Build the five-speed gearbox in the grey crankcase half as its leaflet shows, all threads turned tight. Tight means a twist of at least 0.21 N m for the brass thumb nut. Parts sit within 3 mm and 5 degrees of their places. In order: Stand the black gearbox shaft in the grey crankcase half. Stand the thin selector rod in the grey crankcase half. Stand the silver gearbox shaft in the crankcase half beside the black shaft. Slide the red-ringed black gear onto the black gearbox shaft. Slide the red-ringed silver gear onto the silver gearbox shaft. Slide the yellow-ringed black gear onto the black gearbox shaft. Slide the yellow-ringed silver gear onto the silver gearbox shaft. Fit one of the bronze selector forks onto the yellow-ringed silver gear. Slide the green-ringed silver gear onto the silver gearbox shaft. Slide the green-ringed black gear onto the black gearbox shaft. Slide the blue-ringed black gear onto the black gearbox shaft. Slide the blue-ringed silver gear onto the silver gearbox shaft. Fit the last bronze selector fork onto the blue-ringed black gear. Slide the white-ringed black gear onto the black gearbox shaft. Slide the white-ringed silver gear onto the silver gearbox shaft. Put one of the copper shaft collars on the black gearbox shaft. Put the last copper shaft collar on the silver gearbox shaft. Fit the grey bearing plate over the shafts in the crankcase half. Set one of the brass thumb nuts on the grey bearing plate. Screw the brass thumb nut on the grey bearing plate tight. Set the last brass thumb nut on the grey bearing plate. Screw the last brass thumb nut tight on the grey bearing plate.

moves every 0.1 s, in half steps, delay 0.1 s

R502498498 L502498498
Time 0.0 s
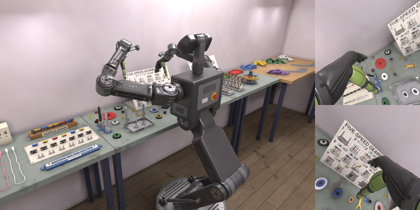C524 R505620672500600499432501574096t515488623i521606624m504606625r487607622l472604602e590601675 L439599592500600499567499426096t515512623i521394624m504394625r487393622l472396602e436585508

hold
Li501500500r500511501l500502501
R502498500 Li502500500m501500500r500542494l502524507
Lm502500500r502564467l506554496
Li502500500r503552448l507562468
Lr502525453l504539454
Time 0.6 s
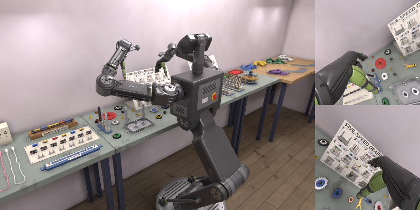C524 R505620672500600499432501574096t515488623i521606624m504606625r487607622l472604602e590601675 L439599592500600499567499425096t515512623i523395624m505394625r488435615l474421609e436585508

Lr501504475l501512464
Ll500500483
Lt500499500i500501500m500501500r500500497l501500495
R508492502500504502500 L502496500500494500500t500488501i500515501m500512500l501500497
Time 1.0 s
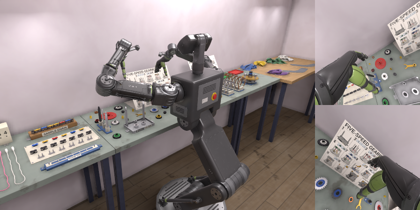C524 R505620672500600499432501574096t515488623i521606624m504606625r487607622l472604602e590601675 L439599592500600499567499426096t515512623i524395624m506394625r490460568l478461563e436585508

R518482507498512504500 L500494498500486500500i500515501
R537472520496518504500 L492498496500478500500t500486501i500513500m500512500
R560468535496520504500 L482508495500472500500t500488500i500511500m500512500
R576470545496518506500 L472522493500468500500t500487500i500512500m500512500
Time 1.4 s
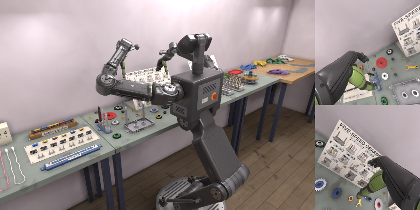C524 R508617674498600498438500579096t515488623i521606624m504606625r487607622l472604602e593600675 L438599592500600499573499432078t515500624i524410625m506406625r490460566l479461560e436585509

R582472548496518506500 L462536492500466502500t500487500i500512500m500512500
R584474550496516504500 L451548488500464502500t500488500i500511500m500512500
R584474552498516504500 L443558486500464500500t500490500i500505500m500511500
R584478550498516504500 L439566485500464500500t500498500i500504500m500505500
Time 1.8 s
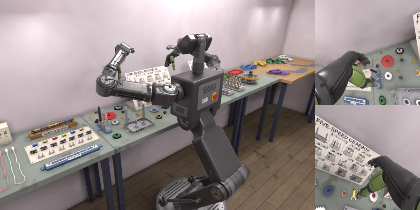C524 R525611685494600496449500586096t515488623i521606624m504606625r487607622l472604602e608600673 L430606590500600500588500453048t515485624i524424625m506420625r490460566l479461560e435587509

R586480550498516504500e569498479 L437570485500466500500t500498500m500503500
R586482550498516504500e569496475 L439572487500466500500t500498500i500503500m500502500l500500499
R586482552498516504500 L439572487500466502500t501489498i499506499m500506498r500499498l500500498e498520496
R584486550498518506500 L443570486500464502500t500496499i500502499m500503499r500499500l500500499
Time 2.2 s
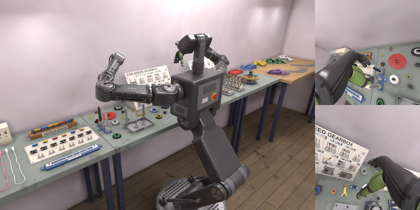C524 R543607696490599495460500592096t515488623i521606624m504606625r487607622l472604602e623600668 L416621587501600500597499477038t515480624i524428625m506427625r490460566l479461560e434594508

R580490547498520506500 L449564486502464502500t500501500i500498500m501499500
R562500535498520506500 L460560490500466500500r500500501
R537506520500518506500 L468550491500468500500
R518508509500514504500 L478538493500470502500
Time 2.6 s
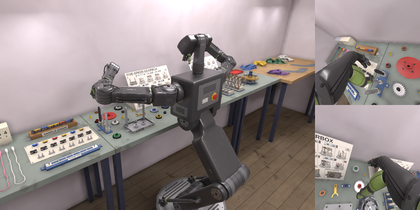C524 R559606706485599495473500596096t515488623i521606624m504606625r487607622l472604602e634601663 L405636585500600500600500503034t515477624i524428625m506428625r490459566l478461559e434598509

L488524497500476502500
L496512498500484500500
hold
hold
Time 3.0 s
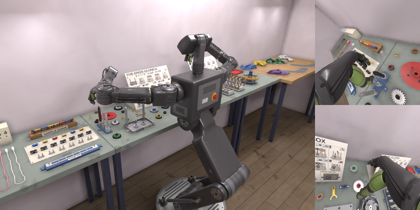C524 R561607708483598496479500598096t515488623i521606624m504606625r487607622l472604602e636601662 L401642585500600500598500521036t515478624i524428625m507428625r490460566l478461559e433600513

hold
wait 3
L502498496
R502496496 L502496496
hold
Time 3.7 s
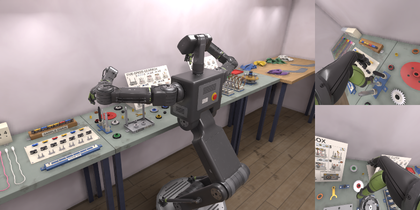C524 R561607708483598496479500598096t515488623i521606624m504606625r487607622l472604602e635601662 L402642585500600500598500521036t515478624i524428625m507428625r490460566l478461559e433600513

hold
hold
R500498498 L502514502
L504528504
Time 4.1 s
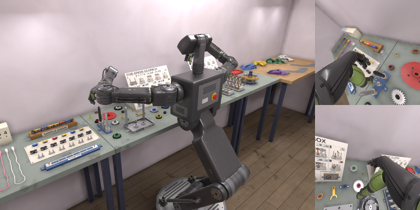C524 R561607708483598496479500598096t515488623i521606624m504606625r487607622l472604602e635601662 L402642585500600500598500521036t515478624i524428625m507428625r490460566l478461559e433600513

L504534502
L502532500
L502534498
L502532496
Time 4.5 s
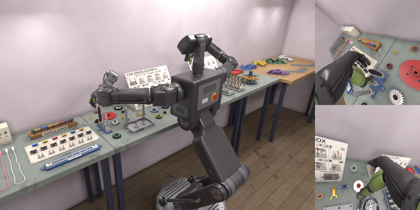C524 R561607708483598496479500598096t515488623i521606624m504606625r487607622l472604602e635601662 L402650585500600500598500521036t515478624i524428625m507428625r490460566l478461559e433602513

L500532498e500506500
L500528498
L500516498
hold
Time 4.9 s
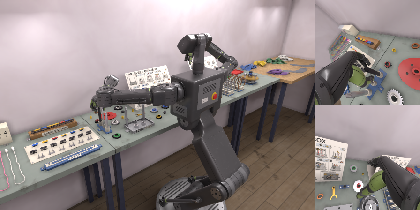C524 R561607708483598496479500598096t515488623i521606624m504606625r487607622l472604602e636601662 L402656585500600500598500521036t515479624i524428625m507428625r490460566l478461559e433604513

hold
L502498498
hold
hold
Lt500495500i500505500m500505500
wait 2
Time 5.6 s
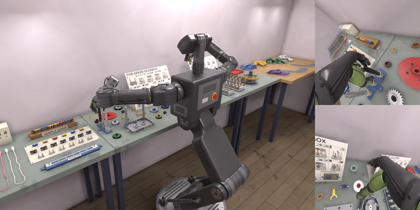C524 R561607708483598496479500598096t515488623i521606624m504606625r487607622l472604602e636601662 L402657585500600500598500521035t515478624i524428625m507428625r490460566l478461559e433605513

Lt500496500i500505500m500505500
Lt500497500i500505500
Lt500497500m500505500
Lt500496500i500505500m500505500
